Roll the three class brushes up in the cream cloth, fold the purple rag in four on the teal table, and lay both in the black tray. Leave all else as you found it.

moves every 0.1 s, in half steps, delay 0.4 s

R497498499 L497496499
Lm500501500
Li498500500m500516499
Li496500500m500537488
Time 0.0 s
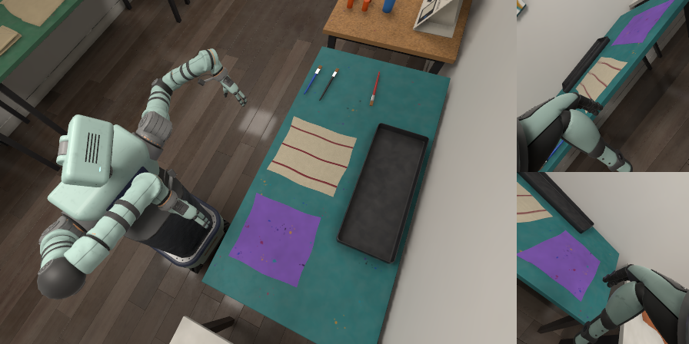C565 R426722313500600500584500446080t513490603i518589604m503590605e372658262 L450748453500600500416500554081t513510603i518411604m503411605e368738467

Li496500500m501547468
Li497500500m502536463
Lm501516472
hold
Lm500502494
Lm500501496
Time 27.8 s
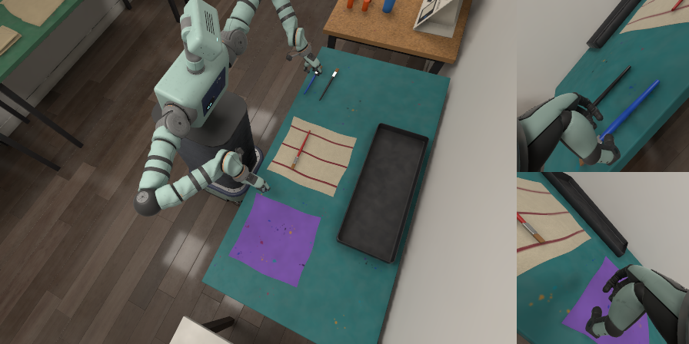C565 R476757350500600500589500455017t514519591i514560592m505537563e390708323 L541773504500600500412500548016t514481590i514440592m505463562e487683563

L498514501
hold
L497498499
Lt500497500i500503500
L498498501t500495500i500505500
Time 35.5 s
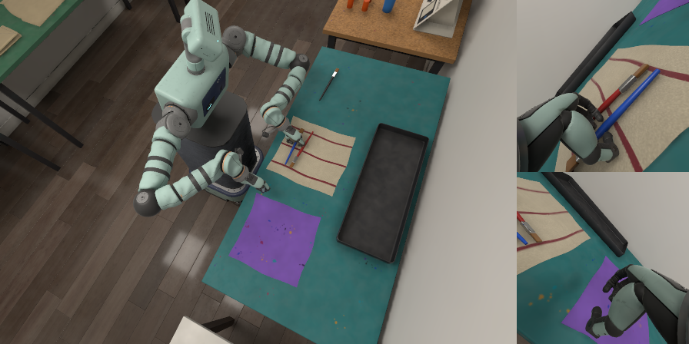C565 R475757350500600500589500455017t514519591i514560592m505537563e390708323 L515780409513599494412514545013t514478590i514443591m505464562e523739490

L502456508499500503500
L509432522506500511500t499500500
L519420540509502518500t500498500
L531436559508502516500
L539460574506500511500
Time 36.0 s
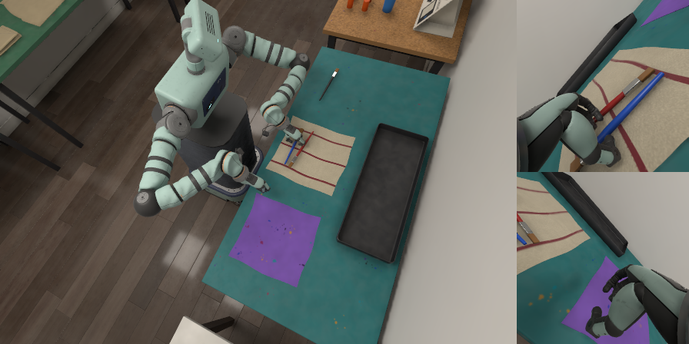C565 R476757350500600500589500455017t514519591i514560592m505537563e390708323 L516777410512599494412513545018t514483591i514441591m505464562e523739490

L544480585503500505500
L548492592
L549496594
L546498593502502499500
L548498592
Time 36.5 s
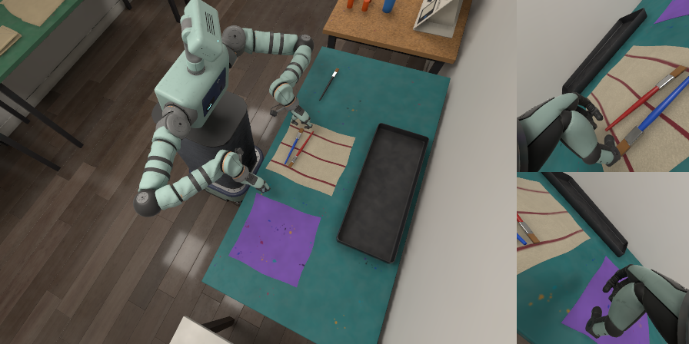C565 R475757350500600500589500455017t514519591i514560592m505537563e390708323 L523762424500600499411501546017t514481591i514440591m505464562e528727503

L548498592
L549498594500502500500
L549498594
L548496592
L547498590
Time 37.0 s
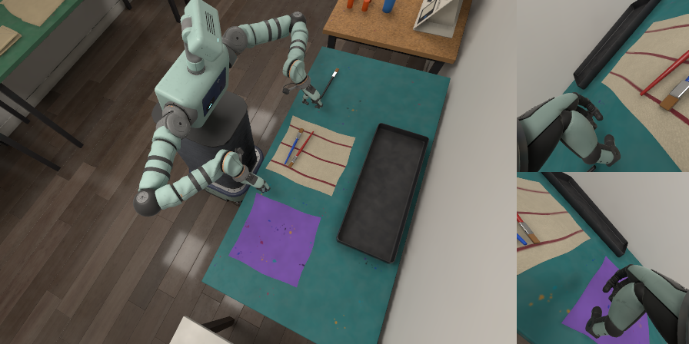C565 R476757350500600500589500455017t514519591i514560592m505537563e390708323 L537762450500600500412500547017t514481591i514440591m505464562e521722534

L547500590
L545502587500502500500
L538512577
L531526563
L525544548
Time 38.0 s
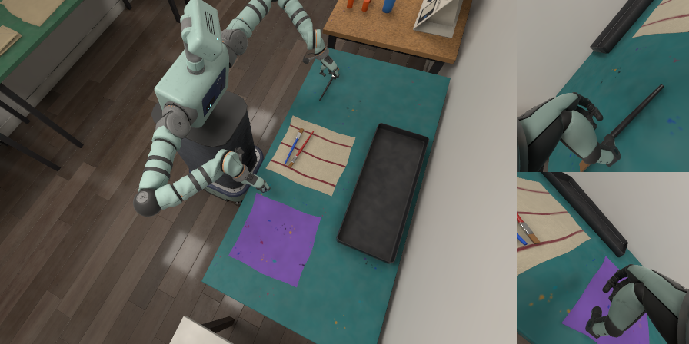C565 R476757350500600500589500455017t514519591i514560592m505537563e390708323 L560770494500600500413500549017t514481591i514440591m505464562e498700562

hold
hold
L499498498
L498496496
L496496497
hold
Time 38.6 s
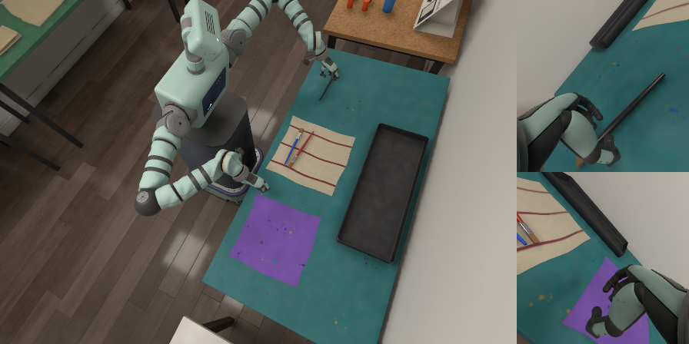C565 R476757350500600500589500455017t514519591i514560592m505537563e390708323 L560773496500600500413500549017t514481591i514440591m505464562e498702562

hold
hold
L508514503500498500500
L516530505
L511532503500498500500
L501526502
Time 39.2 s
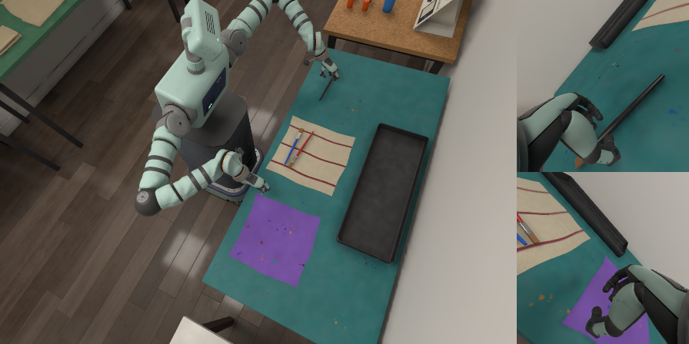C565 R476757350500600500589500455017t514519591i514560592m505537563e390708323 L560773495500600500413500549017t514481591i514440591m505464562e498702562

L498514501
hold
Lt500496500i500504501
Lt501496500
Li500504501
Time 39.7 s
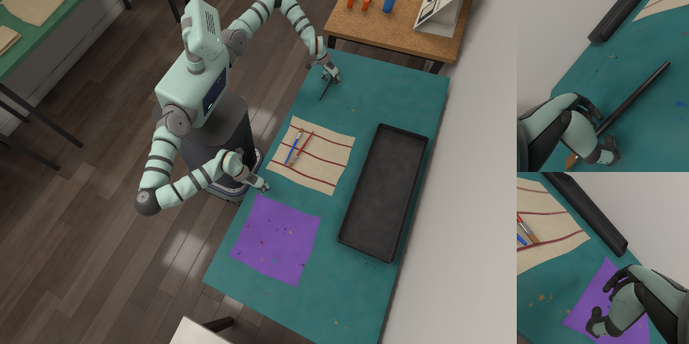C565 R476757350500600500589500455017t514519591i514560592m505537563e390708323 L563780496500600500412500548017t514481591i514440591m505464562e500708562

Lt501497500i501504501
Li500504501
Lt500498500i500504501
Lt500498500i500505500
L496502502t500497500
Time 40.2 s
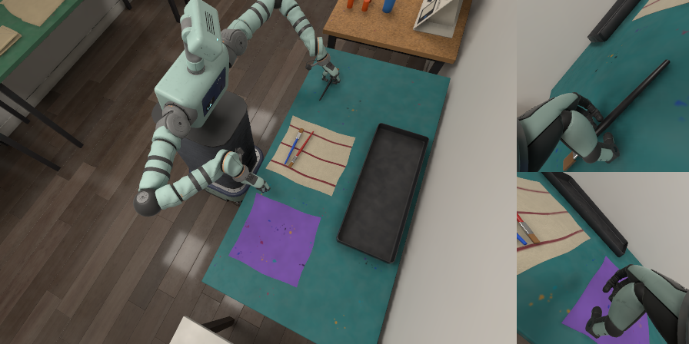C565 R476757350500600500589500455017t514519591i514560592m505537563e390708322 L563781496500600500412500547012t514478591i514444591m505464562e500709562

Lt500497500i500504501
Lt500497500i500504501
Lt500501500i500501500
Lt500498498i500502498m500500498
Lt501494497i501505497m500500497
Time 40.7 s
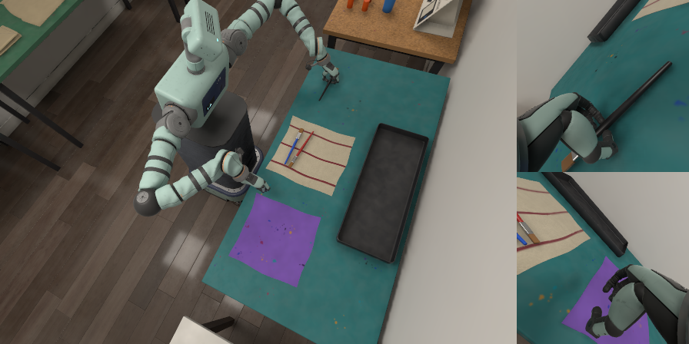C565 R475757350500600500589500455017t514519591i514560592m505537563e390708322 L563781496500600500412500547005t515474590i515450591m506464562e500709562

hold
Lt501493498i501506498m500500497
Lm500500497
Li501506498
Lm500500497
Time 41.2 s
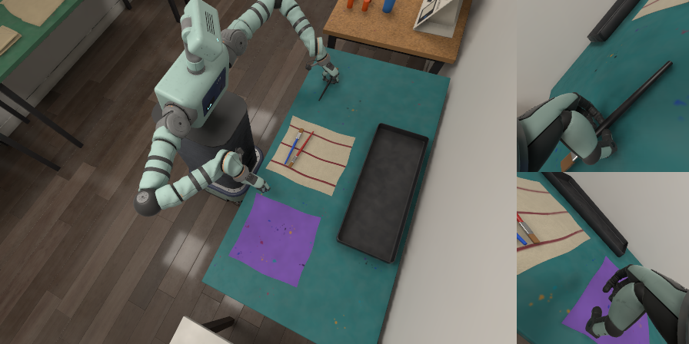C565 R476757350500600500589500455017t514519591i514560592m505537563e390708322 L563781496500600500412500547003t515473589i516452590m506464561e500709562

hold
L498494501
L498486501m500500498
L497476499t500492497i501507497
L495468498
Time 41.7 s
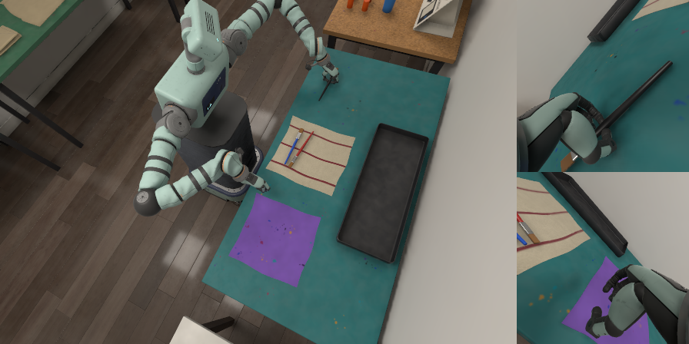C565 R476757350500600500589500455017t514519591i514560592m505537563e390708322 L563781496500600500412500547002t515472590i516453590m506464556e500709562

L488452490t501492497m500499499
L480428474
L470426459
L457444444
L449468432
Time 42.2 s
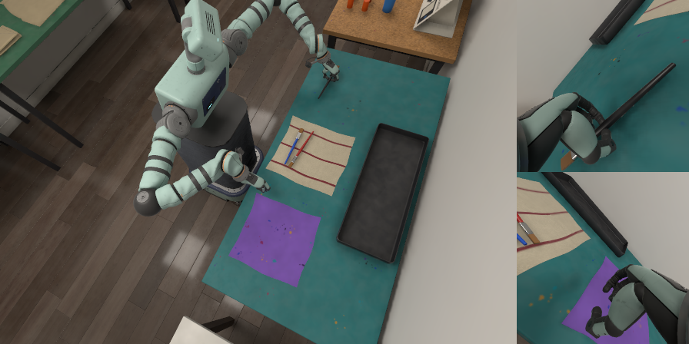C565 R476757350500600500589500455017t514519591i514560592m505537563e390708323 L562775495500600500412500547002t514472590i515453591m506464554e499706562

L444486423
L441496418500498500500
L439498414
L439496417
L439498417
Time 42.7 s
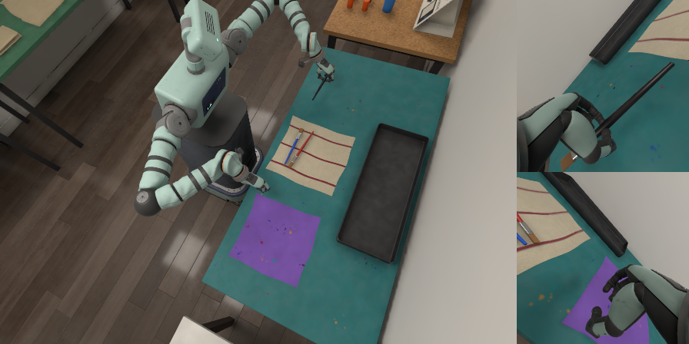C565 R475757350500600500589500455017t514519591i514560592m505537563e390708322 L552762480500600500412500547002t515472590i515453591m506463553e501703560

L439498417
L439496417
L439496417
L440498419
L440498419498498501500
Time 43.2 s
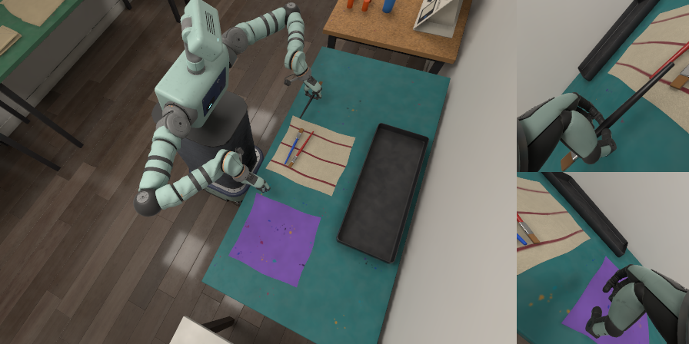C565 R476757350500600500589500455017t514519591i514560592m505537563e390708323 L535762456500600500412500547002t515472590i515453591m506463553e515719545

L439496417
L443502421
L449512432498500496500
L459526447495500494500
L469542462494500492500
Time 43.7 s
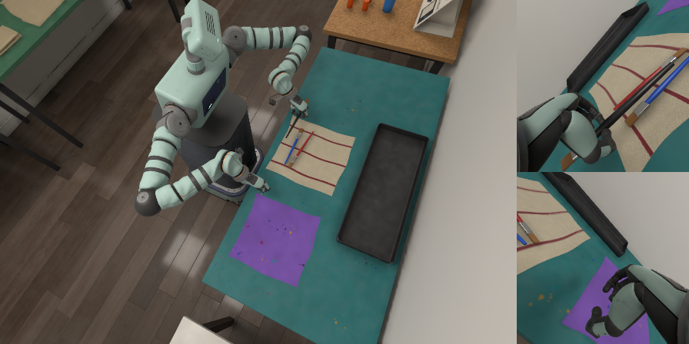C565 R476757350500600500589500455017t514519591i514560592m505537563e390708323 L519762433500600500411500546002t515472590i515453591m506463553e527726516

L477552474494500492500
L484554482494500489500
L488546490494500489500
L493532499494500492500
L497518504495500496500
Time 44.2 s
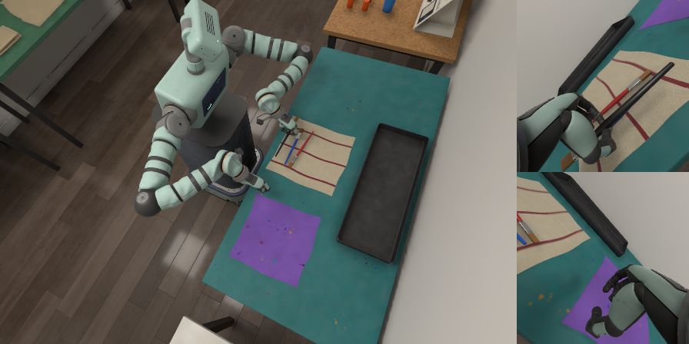C565 R475757350500600500589500455017t514519591i514560592m505537563e390708323 L508770416505600497411506545002t515472590i515453591m506463553e526730492

hold
L499498503
hold
hold
hold
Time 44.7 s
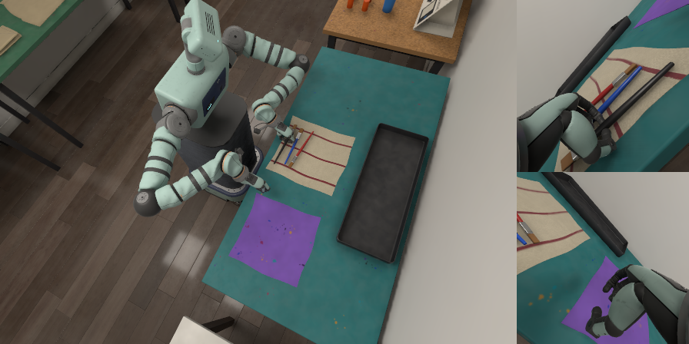C565 R475757350500600500589500455017t514519591i514560592m505537563e390708323 L506780414512599493412514545002t515472590i515453591m506463553e523739489

hold
L500496504
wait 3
Lt501496498i501504498
Lt501500500i500501500
Lt500501500i500499500
Lt500501500i500498500
Lt500502500i500498500
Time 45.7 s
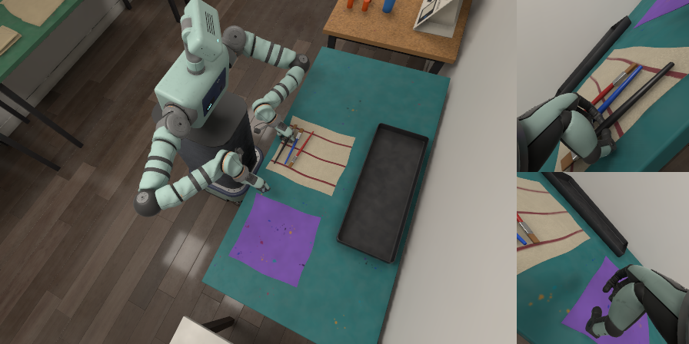C565 R475757350500600500589500455017t514519591i514560592m505537563e390708323 L507780414512599493412514545002t515472590i515453591m506463553e523739489

Lt500503500i500497500
Lt499506500i499493500m500501503
Lt499503500m500500505
Lm500500506
L499498503m500500505
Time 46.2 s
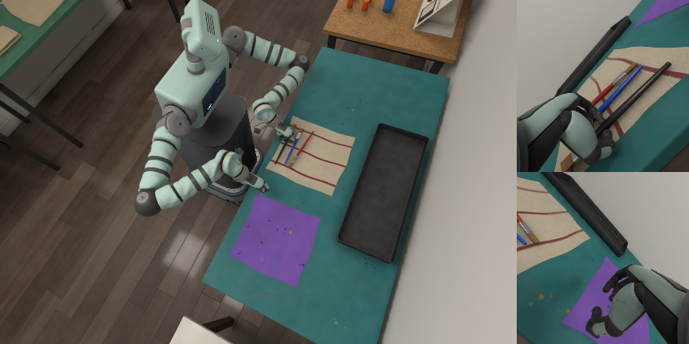C565 R475757350500600500589500455017t514519591i514560592m505537563e390708323 L507780414512599493412514545006t515474590i515450592m506463553e523739489

Lm500500504
Lm500500503
L499486503t500504500i500496500
L500464504501500502500
R505500527 L502440517504500507500t500503500
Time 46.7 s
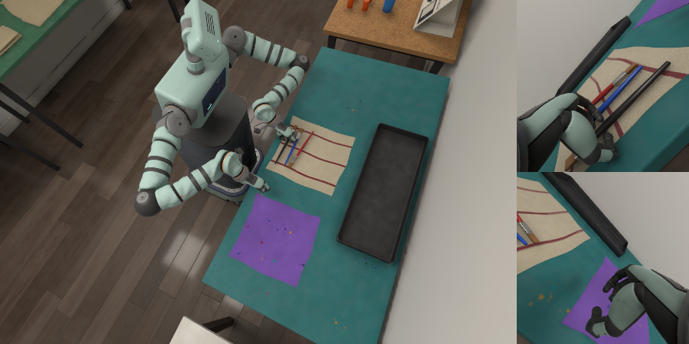C565 R475757350500600500589500455017t514519591i514560592m505537563e390708323 L507780414512599493412514545013t514478590i514444592m506463559e523739489

R518508569 L508422537508500516500
R529514598 L517428559509500518500
R530514606 L523454578506500512500
R527520599 L525484586
R522530585 L522510581504500503500e491514595
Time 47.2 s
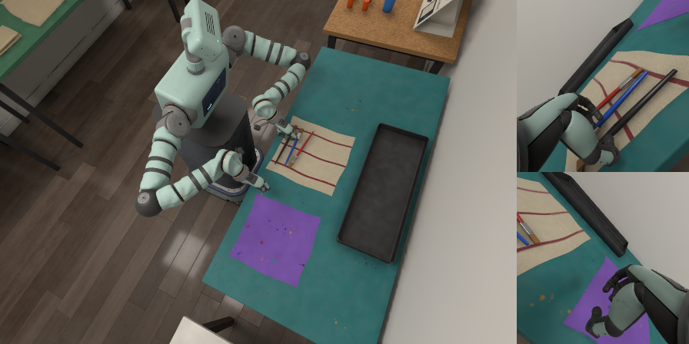C565 R476757352500600500589500455017t514519591i514560592m505537563e392709322 L507773416510599495412511545018t514482590i514440592m506463562e525735490

R516542566 L516532566503500501500
R512554548 L512552548
R507546530 L507546530
R500520513 L500520513
hold
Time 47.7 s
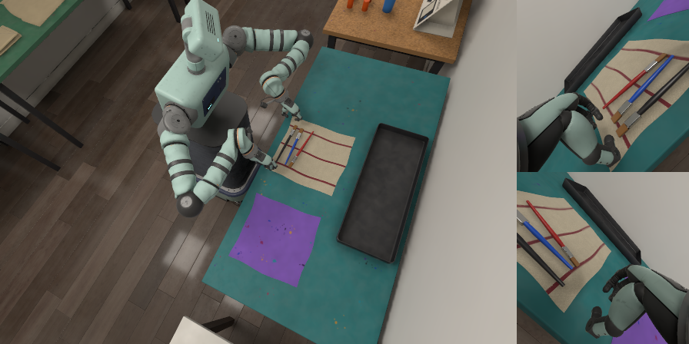C565 R483764378500600500589500455017t514519591i514560592m505537563e421724326 L512764435500600500411500546018t514482590i514440592m506463562e527727512

hold
hold
R500496500500502500500
hold
R498498501 L499498498
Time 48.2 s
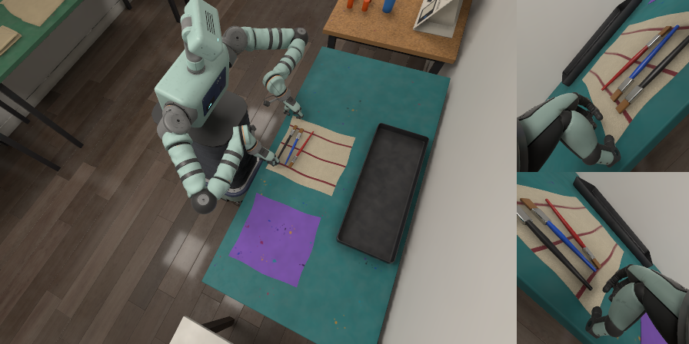C565 R485773385500600500589500455017t514519591i514560592m505537563e428733330 L514773443500600500411500546018t514482590i514440592m506463562e523733522

hold
hold
hold
R498516501 L496516502
R498534501500498500500 L496534502
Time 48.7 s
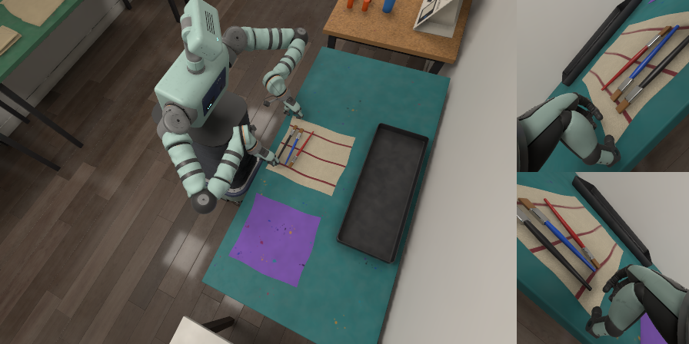C565 R485773385500600500589500454017t514519591i514560592m505537563e428732330 L514773443500600500411500546018t514482590i514440592m506463562e523733522

R498534501 L496532502
R498522501 L496522500
R498510501 L497512499
R498502501 L498502501
hold
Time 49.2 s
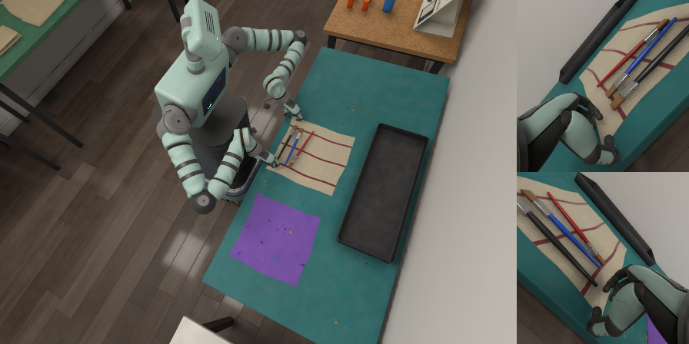C565 R485778385500600500589500455017t514519591i514560592m505537563e427736331 L514778443500600500411500546018t514482590i514440592m506463562e522736522

Rt501503500i500497500 Lt500497500i499502501
Rt501505500i500495500 Lt501495500i500504501
Li500504501
Ri500496501 Li500504501
Ri500496501 Lt500498500i500504501
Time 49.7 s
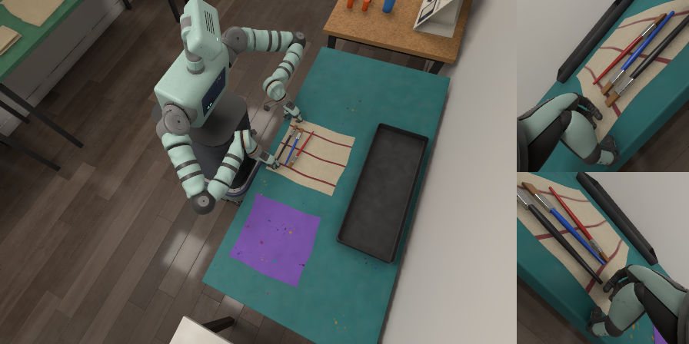C565 R485780385500600500589500455016t514519591i514560591m505537563e426738331 L514781443500600500411500546018t514482590i514440591m506463562e521739523

Rt500502500i500496501 Lt500498500i501504501
Rt500502500i501495501 Lt500498500i501504501
Rt500503499i500495500 Lt500497500i500504501
Rt500503499i500495500 Lt500497500i500504501
Rt500503500i500495500 Lt500497500i500504501
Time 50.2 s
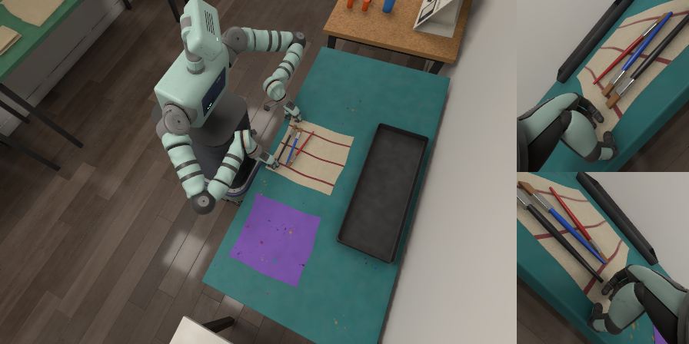C565 R485780385500600500589500455008t515524591i515553591m505537563e426738331 L514781443500600500411500546010t515477590i515446591m506463562e521739523

Lt500497500i501504501
Rt500503500i501496500 Lt500497500i501504500
Rt500504500i501496500 Lt500496500i500504500
Rt500504500 Lt500496500i500504500
Rt500505500i500496500 Lt500496500i500504500
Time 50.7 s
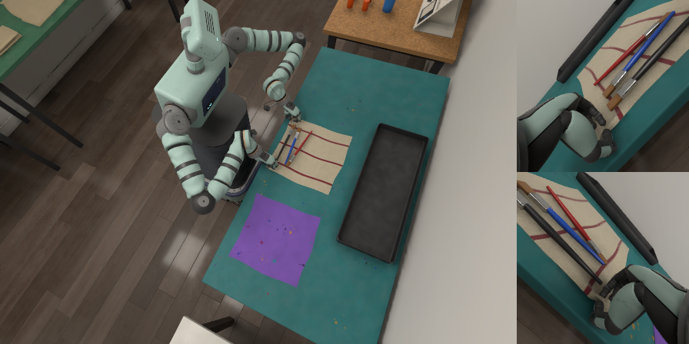C565 R485781385500600500589500455001t515528590i516546591m505537563e426738331 L514781443500600500411500546002t515473591i516453591m506463562e521739523

Ri500496499 Lt500495500i500502500
Rt500502499i500498499 Lt500497498i500502499
Rt501508496i501494496m500500498 Lt501492496i502507496m500500498
Rt501512493i502490493m500500497 Lt501488493i502511493m500500497
Rt502513492i503489492 Lt502487493i503511493
Rm500500497 Lm500500497
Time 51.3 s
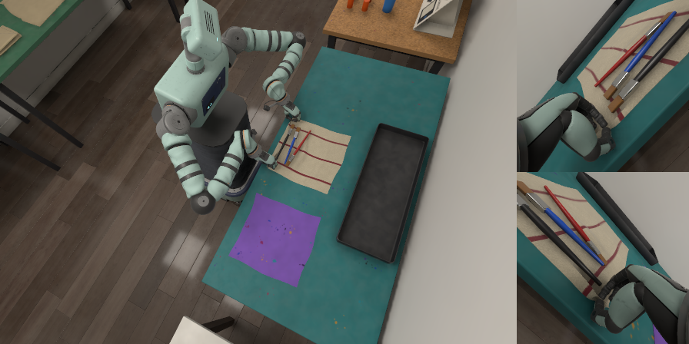C565 R485780385500600500589500455000t514531592i516542592m505537563e426738331 L514780443500600500411500546000t515469591i516457592m506463562e521738523

Rm500500497
Lm500500497
Rm500500497
Lm500500497
R500494500m500500497 L500496500
R509476495503500505500 L509478495503500505500m500500498
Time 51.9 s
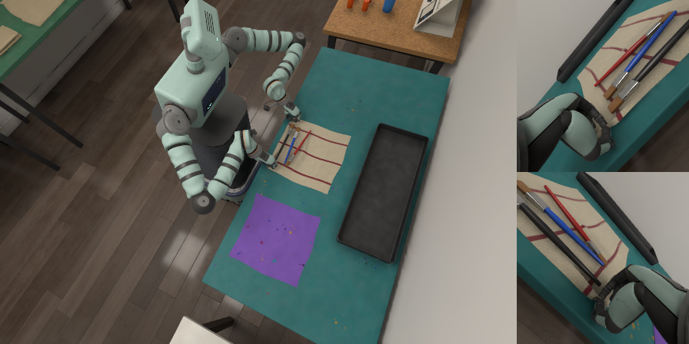C565 R485781385500600500589500455000t515531591i516542591m506537558e426738331 L514781443500600500411500546000t515469591i516458591m506463558e521739523

R518456491506500511500m500500498 L518456491506500511500m500499498
R523448488506500512500m500501498 L523448488506500512500
R528450485507500514500 L527450486507500514500
R535454481508500516500 L535454481508498516500
R543460478509500518500 L542460476509500518500
R548472475509500518500 L547470473509500518500
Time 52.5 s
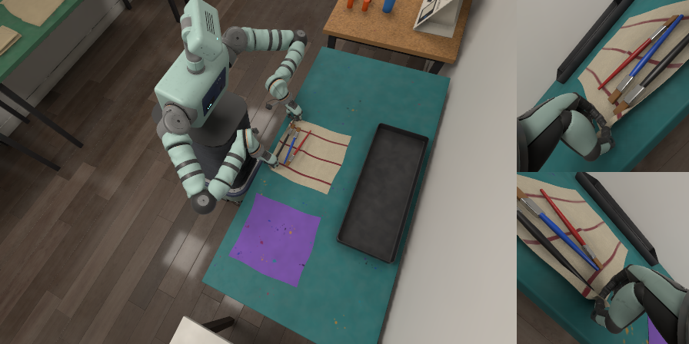C565 R487776384496600502589505455000t515531591i516542591m506537554e428734330 L516776442496600502411496546000t515469591i516458591m506463554e523734522

R550484474508500516500 L550482474508500516500t501488493
R548498475508500516500 L548498475508500516500
R548510475507500514500 L548512475507500514500
R543520478506500511500 L543522478506500512500
R535526480505502509500 L535526481505500509500e497528468
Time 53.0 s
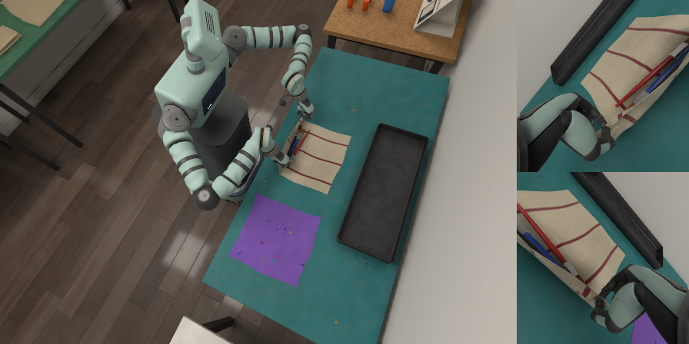C565 R498765378480597510587523456000t515531591i516542591m506538553e434724331 L527765436480597510413478544000t515469591i516458591m506462553e527724516

R526532484504502507500 L527530486504500507500
R520534490503500505500 L520534490503500505500
R516536492502500504500e514534518 L516536492502500504500
R514534493502500504500 L514534493502500504500
R507520496 L507520496
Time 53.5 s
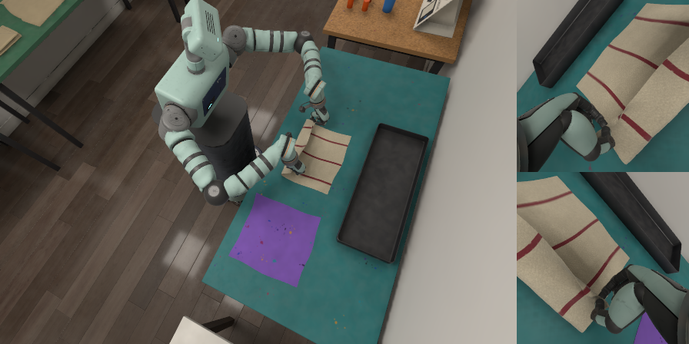C565 R511769372466593517583538458000t515531591i516542591m506538553e441726336 L539769430467593517417462542000t515469591i516458591m506462553e527727507

R500502500
hold
hold
hold
hold
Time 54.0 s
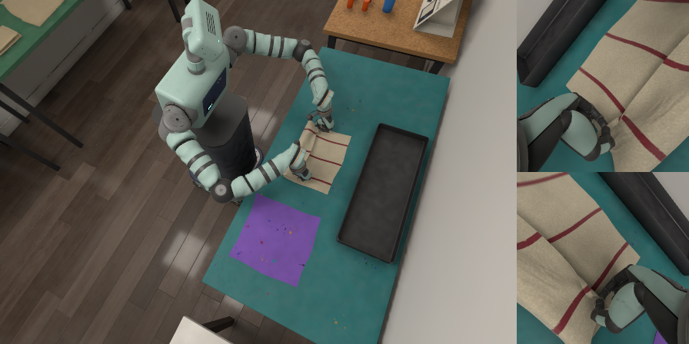C565 R515778370462590519581543459000t515531591i516542591m506538553e445732340 L544778427462590519419457541000t515468591i516458591m506462553e526733502

hold
L498496501
hold
hold
R502494499t501511494i502491494m500500501 L502494499t501490494i502509494
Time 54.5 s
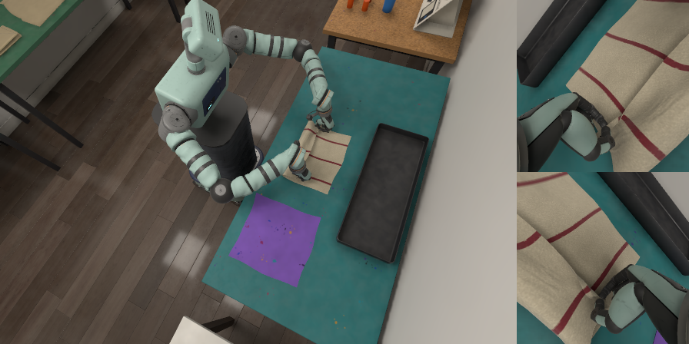C565 R515778370462591519581542459000t515531591i516542591m506538553e444732340 L544778427462591519419458541000t515468591i516458591m506462553e526733502

R505492497498500496500t500503497i500500498m500500502 L505490497498500496500t500498497i500500498m499500503
R515494494491500482500t500494499i499511500m500499505 L513494491491500482500t500507501i499489500m500503506
R527498491483500468500t500491501i498514501m500499508 L520498483483500468500t499509501i498486501m500503507
R537496492484500465500t500490502i498514501 L525496474482500466500t499510501i498487501m500500506
R539490498487500471500t500498501i499504501m500500505 L525490469483500473500t500501500i500497501m500499504
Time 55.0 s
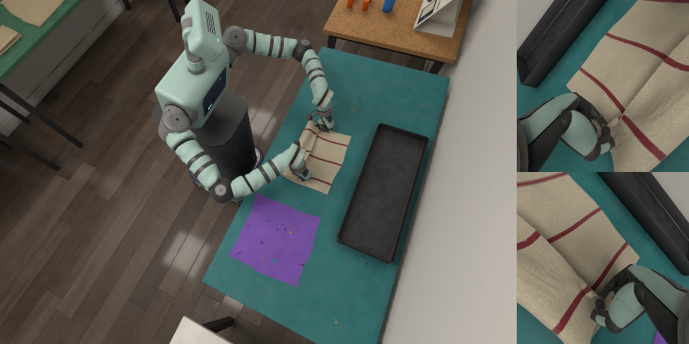C565 R515778370462591519581542459000t515531591i516542591m506538553e445732340 L544778427462591519419458541000t515469591i516458591m506462553e526733502

R528468510495500473500t499496500i499504500 L508468471479498482500t500504500i500496500
R508448525505502475500t499491500i499508500 L486446478477498490500t499508500i499492500
R485450537509502479500t497487500i498513499 L463450485479498495500t498512500i498487499
R469466543510502484500i499510500 L444466493481498499500
R456484550509500486500t498494500 L432484499482500500500t499507500i499494500
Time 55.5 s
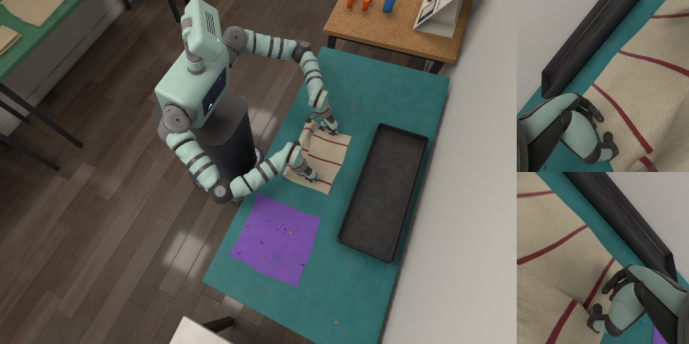C565 R525777367486599508588517455011t515523591i514556591m506537561e444735340 L551777421485599507412483545011t514477591i514444592m505464561e525736503

R448496552510500488500t500497500 L424498501485500501500
R445502554511500490500i500501500 L421502500486500503500
R447502550511500490500 L426502500486500503500
R467500531t501500500 L454500502
hold
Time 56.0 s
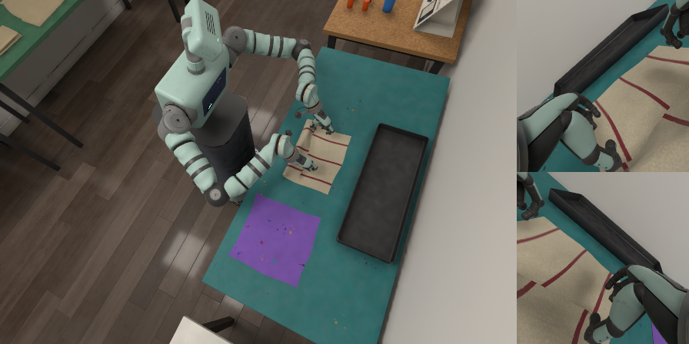C565 R521768378505599515589503455029t512511591i513568592m506537562e439735337 L540768417491599487411497545028t513488591i513432591m506464562e525736507

hold
hold
hold
hold
hold
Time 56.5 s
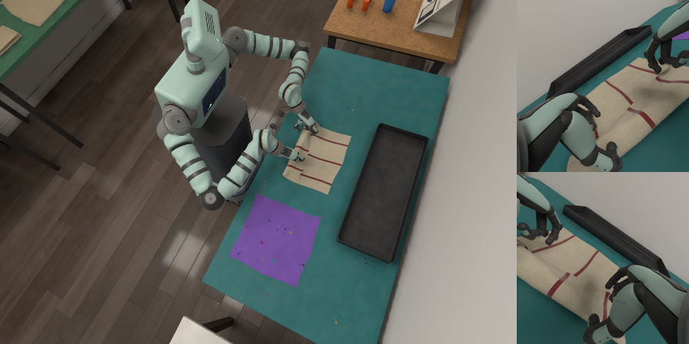C565 R511768388511597521589499455030t513510591i513569592m506537562e434739335 L526768416490597478411501545031t513490591i513431592m506464562e523740509

R497516504500496500500 L494516505500496500500
R497534506500494500500 L489534510500494500500
R497536506500494500500 L489536508500494500500
R496532505500494500500 L490532507500494500500
R496528502 L494526505
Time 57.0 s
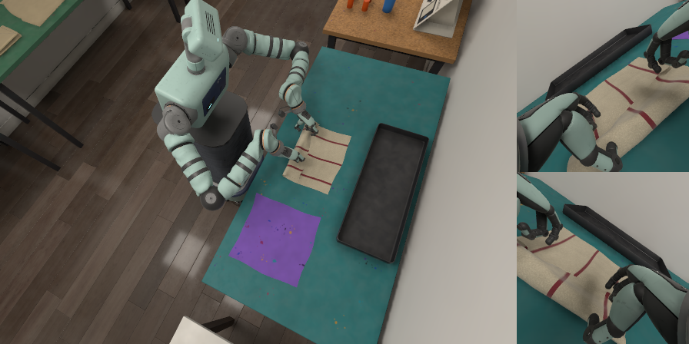C565 R511768388511597521589500455030t513510591i513569592m506537562e434739335 L526768416489597478411500545031t513490591i513431592m506464562e523740509

R498520501 L496520502
R498510501 L496516502m499500502
Rm499500501 Lm499499503
hold
Rt500501499i500498500 Lt500498500i500503500m500500505
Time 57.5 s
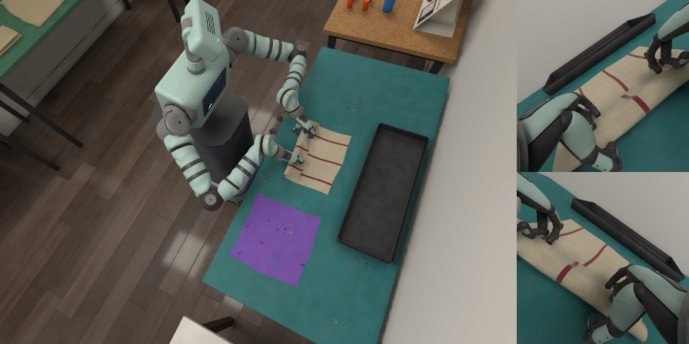C565 R511778389510597522591500459030t513510591i513569592m506537562e431745337 L524777418491597478409500541031t513490591i513431592m506464560e521746510

Rt501507499i501492500 Lt501492500i501508500
Rt501510499i501488500 Lt502489500i502512500
Rt501512500i501488500 Lt502488500i502512500
Ri501494500 Li500505500
Ri500501499 Lt500500499i500501500
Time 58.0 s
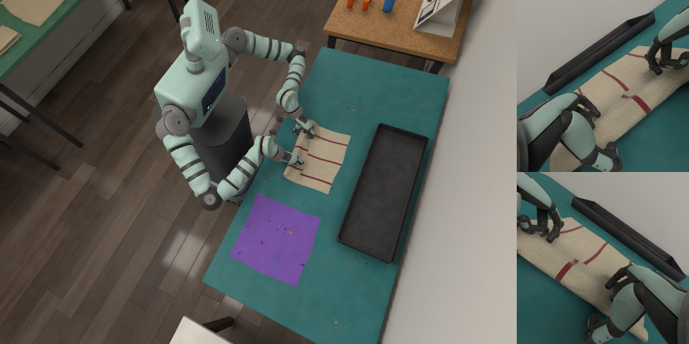C565 R510779389510597522591500459030t513510591i513569592m505536561e431746337 L524778418491597478409501541031t513490591i513432592m505463557e521746510

Rt501503500 Li500503499m500501504
Rt500497500i501496499 Lt500497498i501507498m500500501
Rt499496499i501492498m501500500 Lt500495498i501507498m500500499
Rt500500498i502489497m501500498 Lt500493498i501507498m500500499
Rt500504498i502489497m500500498 Lt500493498i501507498m500500499
